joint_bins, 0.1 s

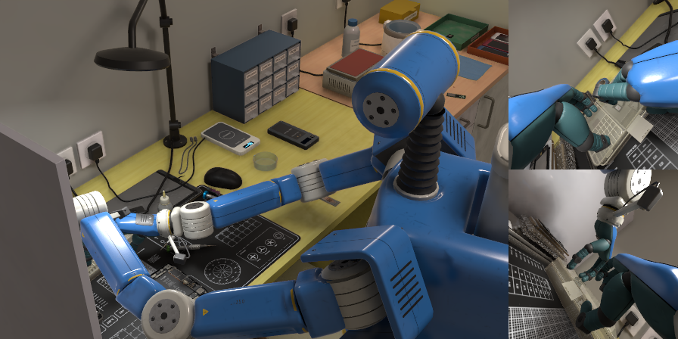R joints 47 22 -53 84 -19 -36 64, 707 66 801, 68 21 -70, 61 38 70, 30, tips 17 15 107, 16 77 107, 6 44 74. L joints 61 31 -38 63 52 -65 9, 745 122 807, 0 0 -100, -92 38 0, 51, tips 15 -14 125, 21 -80 125, 4 -80 125. Torso joints 469. Base. Camera -77 977 1848, 33 -74 -59, -91 -41 0

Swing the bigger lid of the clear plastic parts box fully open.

127 130 128 135 129 123 127 78 128 128 128 128 128 128 128 128 128 128 128 128 127 128 128 128 94 128 128 128 128 128 128 128 128 128 128 128 128 128
